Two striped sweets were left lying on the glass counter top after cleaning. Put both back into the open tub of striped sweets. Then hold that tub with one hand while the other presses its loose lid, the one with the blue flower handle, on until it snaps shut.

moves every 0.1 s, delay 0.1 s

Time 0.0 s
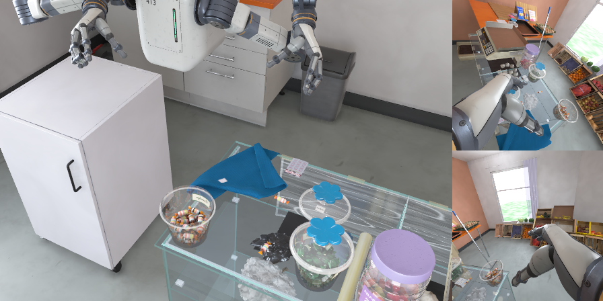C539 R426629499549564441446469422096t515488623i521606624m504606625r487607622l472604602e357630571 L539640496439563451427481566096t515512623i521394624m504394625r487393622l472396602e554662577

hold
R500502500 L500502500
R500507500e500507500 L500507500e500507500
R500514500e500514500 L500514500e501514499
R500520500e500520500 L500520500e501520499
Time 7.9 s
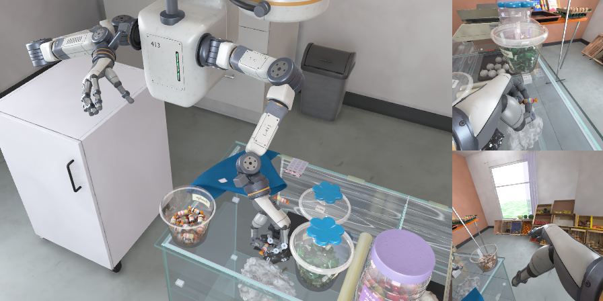C539 R426664499549564441446469422096t515488623i521606624m504606625r487607622l472604602e357665571 L524725426476582448409500542001t518466606i519444607m506456572r490460564l479461558e540652513

Lt500495498i501506498m500500497r500500497
L500501501m500500497l501499498
L500492501500501500500m500500497r500500497l500500498
L498481501500503500500
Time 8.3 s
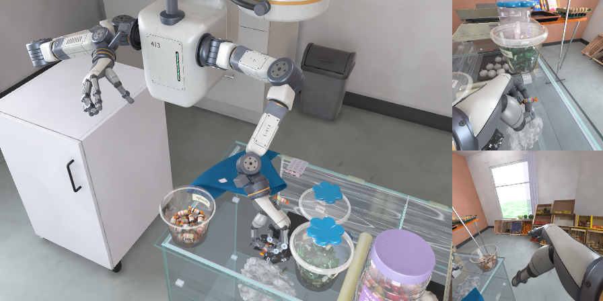C539 R426664499549564441446469422096t515488623i521606624m504606625r487607622l472604602e357665571 L524725426476582448410500543001t518466606i519444608m507456569r490460561l479460555e541652514

L492467501500507500500t500497498i501505497m500500497r500499497l500500498
L484458503501512500500t499499499i500503498m500500497
L474456505501516499500m500499498l500499499
L466459506501518499500t500498498m500499500r499499500
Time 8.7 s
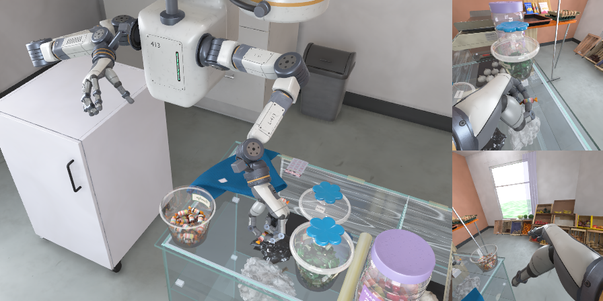C539 R426664499550564441446469422096t515488623i521606624m504606625r487607622l472604602e357665571 L520710427470583453416500554001t518466606i519444608m507456565r490459558l479460553e546650520

L461463507501519499500t500498499m500500501
L459467508501519499500r500499501l500500501
L457471509501519499500t500499499m500500501
L454474509501519499500r500500501
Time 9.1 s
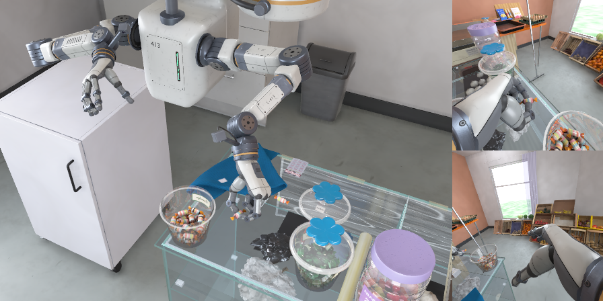C539 R426664499549564441446469422096t515488623i521606624m504606625r487607622l472604602e357665571 L503694431460584464434501575002t518466606i518443608m507456566r490458558l478460553e546645521

L453479509501518499500t500498499
L453483509501518500500
L457490509501515500500i501505498
L464497507501511500500t500497498m500500499r500499499l500499499
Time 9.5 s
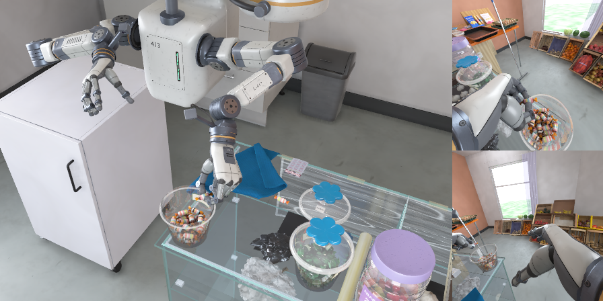C539 R426664499549564441446469422096t515488623i521606624m504606625r487607622l472604602e357665571 L484687435454585475453500588002t518466606i518443608m507456566r490458559l478460554e541639519

L477505505500507500500t500498499i501503499
L489509502500504500500m500501500l501500500
L496508501500503500500m500500501r500501500
Lr500501501
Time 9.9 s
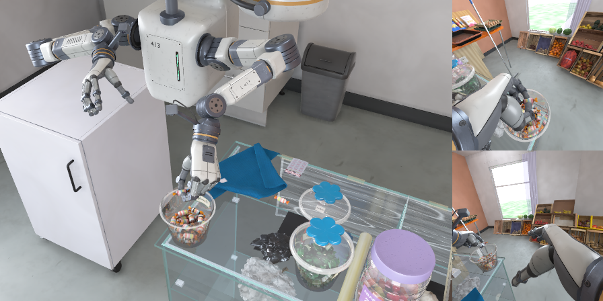C539 R426664499549564441446469422096t515488623i521606624m504606625r487607622l472604602e357665571 L473688438452586482465500594001t518466607i519444608m507456566r490458558l479459553e537637517

L500501500
hold
hold
hold
L500505500501500497500
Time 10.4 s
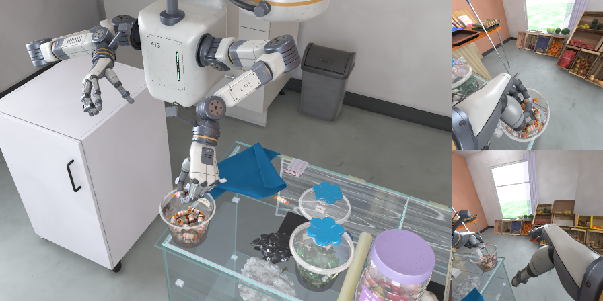C539 R426664499549564441446469422096t515488623i521606624m504606625r487607622l472604602e357665571 L473689438452586482466500594002t518466607i519444608m507456566r490458559l479459553e537637516

L499509500502500494500
L498514500504500491500
L499517499504500489500
L499521500503500491500
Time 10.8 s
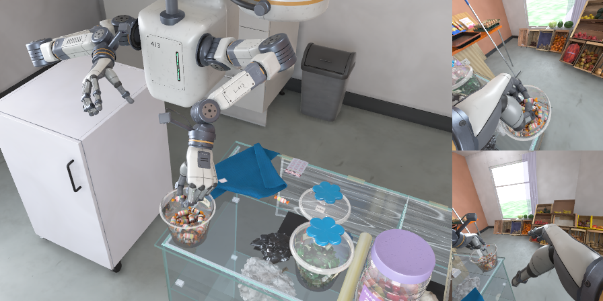C539 R426664499549564441446469422096t515488623i521606624m504606625r487607622l472604602e357665571 L473693438460591486466500594002t518466607i519444608m507456566r490458559l479459553e533635515

L499522500502500494500t500499499
L500519500502500497500i500501500
L500514500t500501500i500499500
L500507500t500504500i500497500
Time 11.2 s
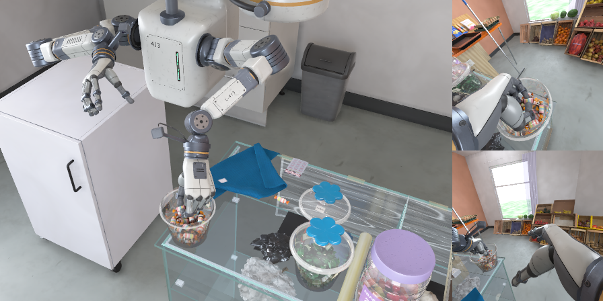C539 R426664499549564441446469422096t515488623i521606624m504606625r487607622l472604602e357665571 L473703438468594489466499594003t518467607i519443609m507456566r490458559l479459553e527635511

L500502500t500506500i500495499
Lt500505500i499493499m500501504r500500502l500501502
Lt500501500i499495500m500501505l500502503
Lt500498500i499498500m500500506
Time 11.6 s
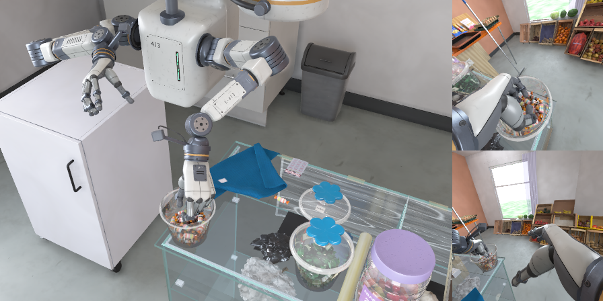C539 R426664499549564441446469422096t515488623i521606624m504606625r487607622l472604602e357665571 L473703438468594489466499594011t518472607i518436608m507457570r490459561l479461555e527635511

Lr500500502l501501503
L500498500
L500490500m500500501r500500502
L501480500499500499500t499505500i499495500r500500502l500500501
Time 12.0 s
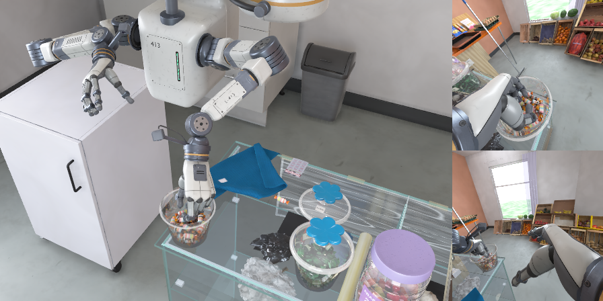C539 R426664499549564441446469422096t515488623i521606624m504606625r487607622l472604602e357665571 L473703438468594489466499594009t518470607i518435608m507456573r490459563l479462558e527635511

L505470503499504496500r500500502
L512466507499508493500l500499501
L523477512499512491500t500502500r500501501
L533493517499514489500r500501501
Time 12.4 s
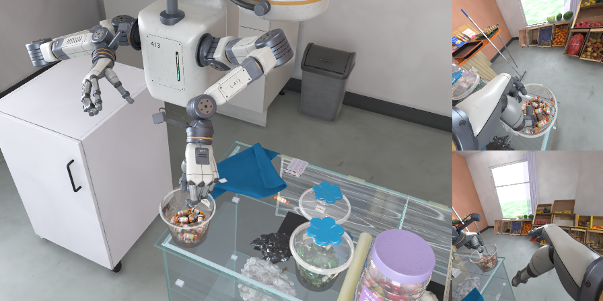C539 R426664499550564441446469422096t515488623i521606624m504606625r487607622l472604602e357665571 L479690441475596490476504597017t517475606i517431608m507456574r490459565l479461559e534632517

L536503519499514488500
L534507518499514488500
L532509517499514487500
L531509516498514487500
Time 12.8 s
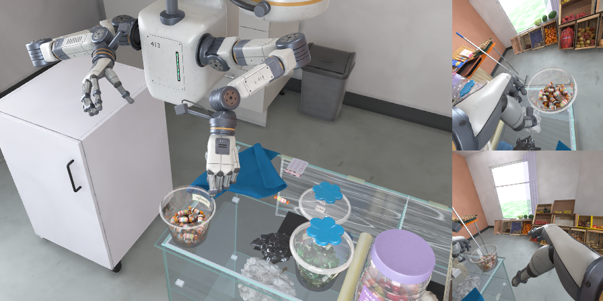C539 R426664499550564441446469421096t515488623i521606624m504606625r487607622l472604602e357665571 L494692448491599491497508600017t517476606i517431608m507456574r490460566l479461559e547641525

L528508515498513489500
L523508513499512490500
L521508512499512490500
L524510514499513489500e499577508
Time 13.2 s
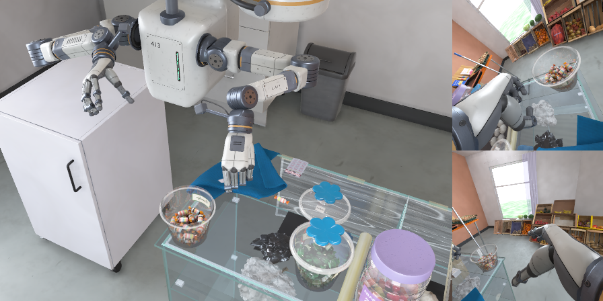C539 R426664499550564441446469421096t515488623i521606624m504606625r487607622l472604602e357665571 L506695454505599489516510598017t517476606i517431608m507456574r490460566l479461559e555667530

L531513517499514488500
L536514518499514487500
L535513517498513487500
L535515517498513487500
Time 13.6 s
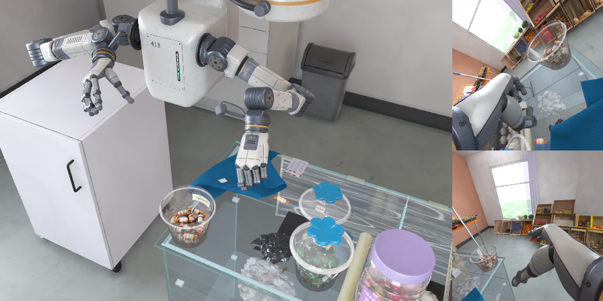C539 R426664499550564441446469421096t515488623i521606624m504606625r487607622l472604602e357665571 L520701461520597484537507592017t517476606i517431608m507456574r490460566l479461559e553689539

L535516517499513488500
L532515516499511489500
L526513513499509491500
L518510508500506494500
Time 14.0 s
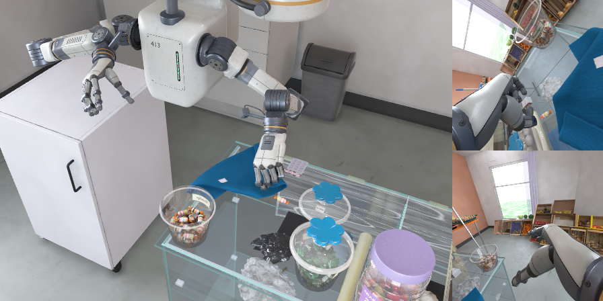C539 R426664499550564441446469421096t515488623i521606624m504606625r487607622l472604602e357665571 L534707468531592478553502585017t517476606i517431608m507456574r490460566l479461559e552698550

L511507504500504496500
L505505502
hold
hold
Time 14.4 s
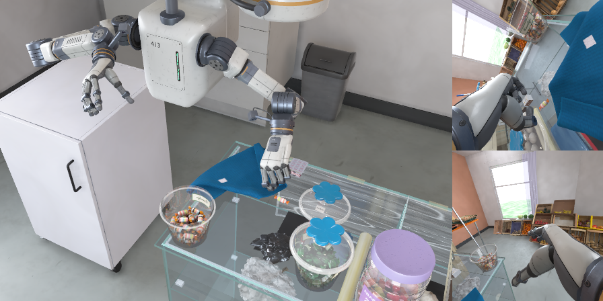C539 R426664499549564441446469422096t515488623i521606624m504606625r487607622l472604602e357665571 L537709469534591477556500583017t517476606i517431608m507456574r490460566l479461559e552700552

L501507499
L503514498
L504522497
L505527497
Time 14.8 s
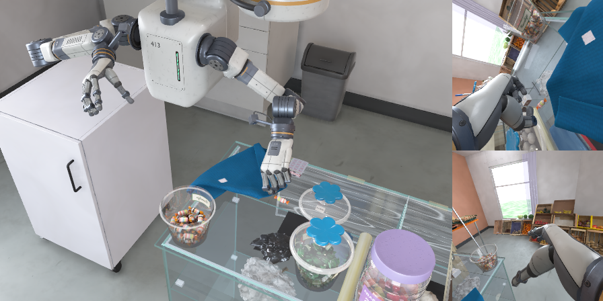C539 R426664499549564441446469422096t515488623i521606624m504606625r487607622l472604602e357665571 L538714468534591477556500583017t517476606i517431608m507456574r490460566l479461559e551702554

L505527497
L504521497
L503515498
L502510499
